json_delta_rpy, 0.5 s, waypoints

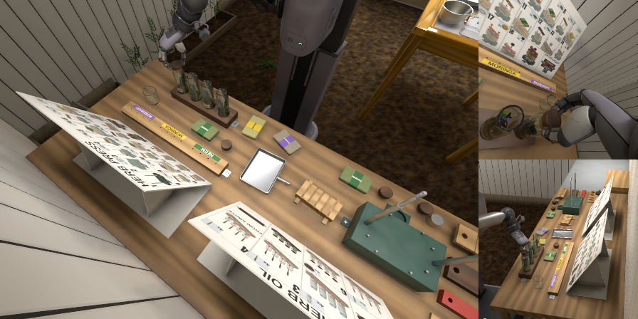R 460 -258 144, 0 0 -100, 82 -57 0, 29, tips 13 17 104, 20 58 105, 6 59 105, -8 36 47. Base. Camera 863 277 652, -40 -28 -87, -58 82 0

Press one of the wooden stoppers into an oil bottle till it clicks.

{"arm": {"position": {"x": 0.0, "y": 0.0, "z": -6.0}, "rotation": {"roll": -0.3, "pitch": 0.1, "yaw": -0.2}, "grip": 0.16, "thumb": {"thumb_x": 3.0, "thumb_y": 27.0, "thumb_z": -8.0}, "index": {"index_x": -2.0, "index_y": -13.6, "index_z": -3.5}, "middle": {"middle_x": -0.6, "middle_y": -11.6, "middle_z": -4.1}, "ring": {"ring_x": 0.0, "ring_y": -0.2, "ring_z": 0.2}}, "base": {"forward": -0.3, "left": -0.6, "turn_left": 0.0}}
